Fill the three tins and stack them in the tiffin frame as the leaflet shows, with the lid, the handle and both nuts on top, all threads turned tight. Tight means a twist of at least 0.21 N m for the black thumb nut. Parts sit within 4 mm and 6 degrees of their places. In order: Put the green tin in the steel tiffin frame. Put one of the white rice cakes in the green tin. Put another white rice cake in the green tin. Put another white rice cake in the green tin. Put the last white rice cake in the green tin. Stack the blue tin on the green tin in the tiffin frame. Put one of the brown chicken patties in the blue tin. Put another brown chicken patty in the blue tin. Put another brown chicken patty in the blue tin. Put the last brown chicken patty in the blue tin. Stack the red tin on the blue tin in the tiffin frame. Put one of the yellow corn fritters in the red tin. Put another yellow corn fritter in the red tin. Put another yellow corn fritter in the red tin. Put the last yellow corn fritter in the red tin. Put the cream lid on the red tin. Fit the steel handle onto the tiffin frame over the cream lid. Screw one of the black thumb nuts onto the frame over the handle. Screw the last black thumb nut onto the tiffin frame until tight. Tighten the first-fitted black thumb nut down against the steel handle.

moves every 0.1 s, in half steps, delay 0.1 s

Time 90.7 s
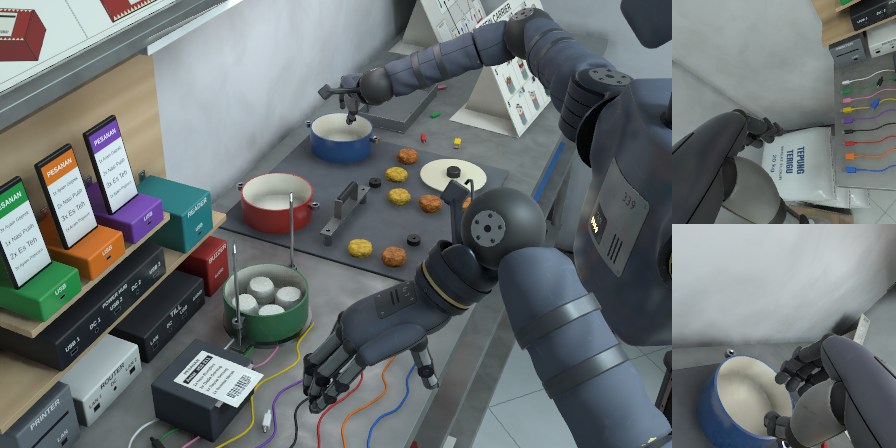C534 R508708669491592538480461590030t515524624i521570625m504569625r488570622l472572609e590640613 L506651401500600500600500507096t515512623i521394624m504394625r487393622l472396602e570645345

R500530500t500504500i500497500m500499500
R499558501t500501500i500499500
R497578500501502499500t500505499i500497499
R499582499t500499500i500501500
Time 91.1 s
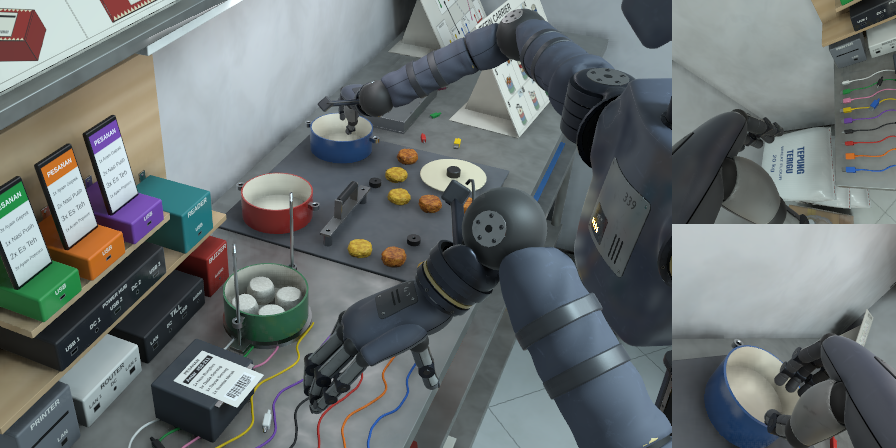C534 R508720669492592539481461590026t515527624i521568625m504568625r488569621l472571609e582641612 L507651401500600500600500507096t515512623i521394624m504394625r487393622l472396602e570645345

R499574499499500499500i500501500e459526487
R500554500
R503534500
R501514499
